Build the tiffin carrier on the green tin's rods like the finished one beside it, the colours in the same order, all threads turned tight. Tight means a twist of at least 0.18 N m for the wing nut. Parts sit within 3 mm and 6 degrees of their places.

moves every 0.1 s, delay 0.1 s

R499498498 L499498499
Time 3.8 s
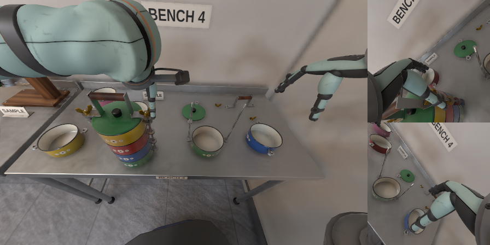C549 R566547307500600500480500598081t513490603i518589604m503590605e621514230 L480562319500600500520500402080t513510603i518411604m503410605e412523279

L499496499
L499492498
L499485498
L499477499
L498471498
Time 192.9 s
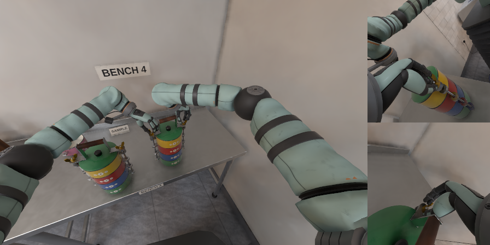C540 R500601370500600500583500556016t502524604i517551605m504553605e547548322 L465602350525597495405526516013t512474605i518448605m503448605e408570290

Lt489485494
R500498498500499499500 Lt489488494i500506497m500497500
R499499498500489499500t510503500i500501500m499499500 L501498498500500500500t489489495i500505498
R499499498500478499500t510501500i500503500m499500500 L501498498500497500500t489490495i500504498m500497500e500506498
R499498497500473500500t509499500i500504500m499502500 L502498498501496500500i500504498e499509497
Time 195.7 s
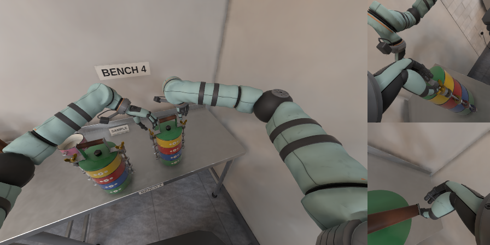C540 R500594370500600500538500592023t513522605i517557605m504557605e562550323 L465595349526597502404526494023t512478605i518443605m503443605e400572285

hold
R501499499
hold
hold
R501498498500494500500t500505500i500494500m500495500 L500499498500494500500t500495500i500505500m500505500
R500498497500487500500 L500499498499487501500
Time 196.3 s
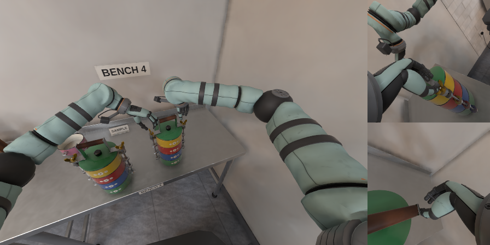C540 R500594370500600500537500593023t513522605i517557605m504557605e562550323 L465595349526597502404526492022t512478605i518443605m503443605e400572285

R500498496500478500500t500503500i500497500m500497500 L501498498498479502500t500498500i500501500m500501500
R500498496500470501500t501511497i500493498m500496499 L501498498498471502500t501488497i500507498m500503499
R501498496500466501500t500501500i500499500m500498500 L501498497498467502500t500499500i500501500m500501500
R501498496501466500500t500507498i500494498m500497499 L501498497498466502500t501491497i500507498m500504499
R501498496501465500500t499497501i500502501m500500501 L502498498498466502500t502486495i499510497m500506498
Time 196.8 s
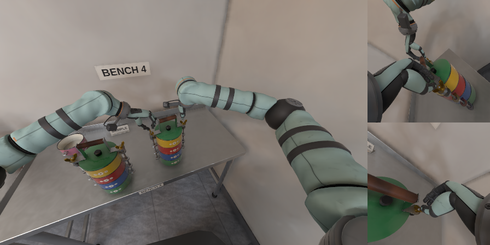C540 R500594369500600500488500599008t513530604i517550605m504551605e573556322 L465595349519598509418521447008t513470604i518450605m503448605e391569279

R501499497500465500500m500501500 L502498499498466502500t500503501i500499501m500500501
R500499497500467500500 L501498499497466502500m500498501
R500500497500469500500 L501498499497465502500
R500501497500477500500 L501498500498465502500
R501501498500487500500t500499500 L501497500499465502500i500499500
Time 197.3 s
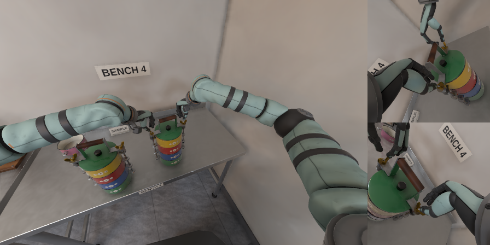C540 R500594367500600500433500574011t513528604i517551606m504552605e581563319 L465595349507599513466515407010t513472604i518449606m503448605e390559280

R501500498500494500500 L501497499498465501500
R500499498 L501498499497465500500
L500499499497465499500
L500499499497465498500
L500498499497464498500
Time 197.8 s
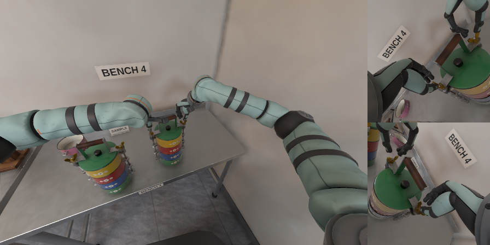C540 R500595367500600500427500569012t512527604i517551606m504552605e582564318 L464594349499599511530510405011t513473605i518449606m503448605e403552289

L500498499497465498500
L500498499498465498500
L500498499498465498500
L500498499497465498500
L500499498497466498500e544465501
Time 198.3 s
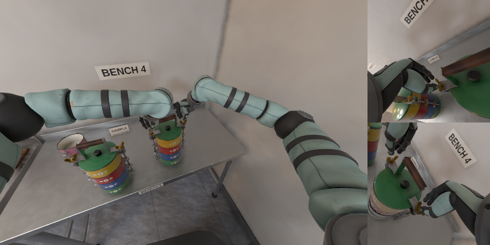C540 R500595367500600500427500569012t512527604i517551606m504552605e582564318 L464594349498600505579505439011t513473605i518449606m503448605e420540295

L499499498497467498500e552456495
L499497499499470498500e552466493
L499498500500478498500e538484495
L498500500500487499500
L498501499499494499500e509502500
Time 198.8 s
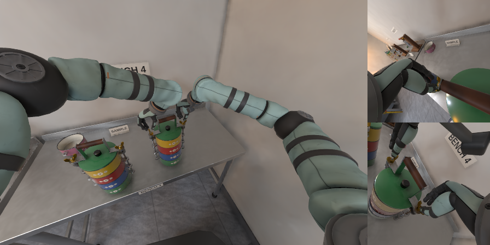C540 R500595367500600500427500569012t512527604i517551606m504552605e581564319 L464595349500600501600500491011t513473605i518449606m503448605e443523293

hold
L499499498500500500500
hold
hold
R499501499500502500500 L499502498
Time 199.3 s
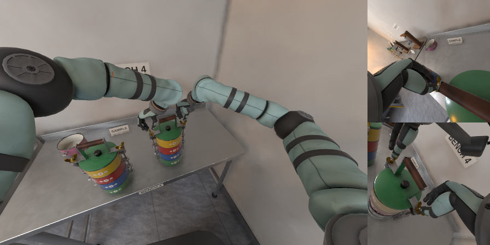C540 R500595367500600500427500569012t512527604i517551606m504552605e582564318 L465595349500600500600500496011t513473605i518449606m503448605e446523293

R499505500500504500500 L499505498500499500500
R499509500500506500500 L499509498500498500500e506506502
R498511499500508500500 L499511497500498501500e508506502
R499509499500507500500 L499509497e506506502
R499506499500505500500 L499506498e502506502
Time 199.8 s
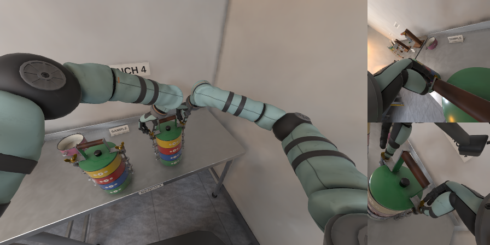C540 R499600368500600500435500576012t512527604i517552606m504552605e581566318 L464600349499600500600501499012t513473605i518448606m503448605e448525293

R499503499500503500500 L499503498500508500500e496500500
R499499499500503500500 L498499498500518500500t499500500
L498498498500522500500
R499498498500502500500 L498499498500522500500
R499498498500502500500 L499499499500522500500t497498499
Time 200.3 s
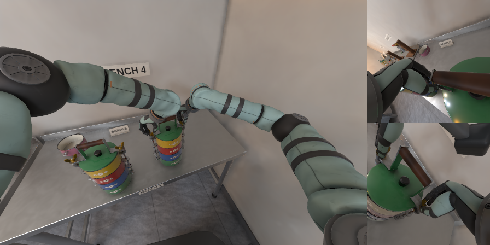C540 R499602368500600500439500579012t512527604i517552606m504552605e581567319 L464601349499600500596501473014t516474605i517448606m503448605e444523293

R499499499500502500500 L499499499500521500500t495498499i501501499
L499499499500513499500t493497499i501502499
Lt491497499
R500498499 L500499499500501500500t489497499i501504499
Lt488497498
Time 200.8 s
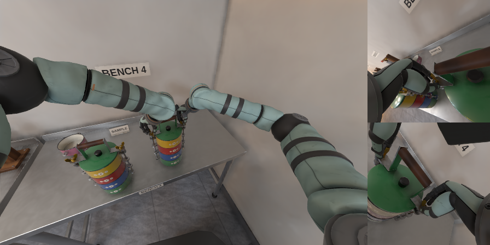C540 R499602368499600499441500581012t512527604i517552606m504552605e581567319 L464602349500600500588500452014t519474605i517446606m503448605e437521292

L500499498500502500500t487497498
L499499498500506500500t486496498i502505499
L499499499500509500500t489497499i501504499m500501500
L499499498500507500500t494492498i501507498m500503499
L500499498t496485495i500511497m500505498
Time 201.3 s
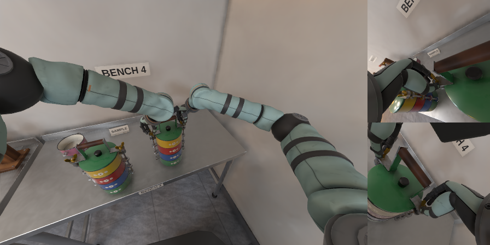C540 R499601368499600499441500581013t513527604i517552606m504552605e581567319 L464602349499600500584501445014t519474605i517446606m503449605e436521292

Lt495484494i500512496m500505498
Lt495486495
Rt500501500 Lt494489497i500510497m500501500
L499498499t494491497m500499500
L498498499t494492498i501509498
R498499499 L497498499t494494498i501507498m500498500
Lt494495499i501506499m500498501
